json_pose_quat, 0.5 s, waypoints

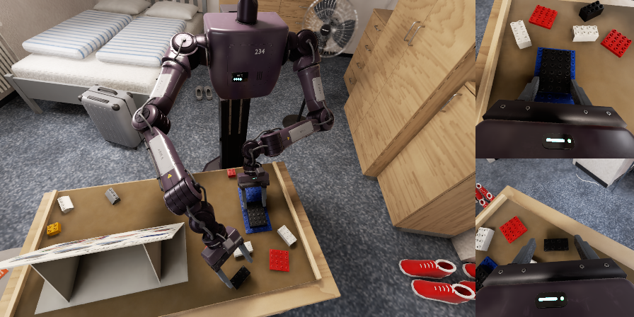R 744 -149 83, 55 41 -73, 60 -80 0, 78. L 523 -41 43, 65 -3 -76, -4 -100 0, 62. Base. Camera 888 -215 781, -62 16 -77, 20 98 5
{"right": {"position": [0.744, -0.149, 0.083], "rotation": [0.115, -0.883, -0.293, -0.347], "gripper": 0.078}, "left": {"position": [0.523, -0.041, 0.043], "rotation": [0.007, 0.938, -0.018, 0.345], "gripper": 0.062}, "base": [0.000, 0.000, 0.000]}

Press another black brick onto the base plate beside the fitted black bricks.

{"right": {"position": [0.747, -0.150, 0.081], "rotation": [0.117, -0.884, -0.293, -0.345]}, "left": {"position": [0.523, -0.040, 0.041], "rotation": [0.005, 0.940, -0.018, 0.341], "gripper": 0.052}}
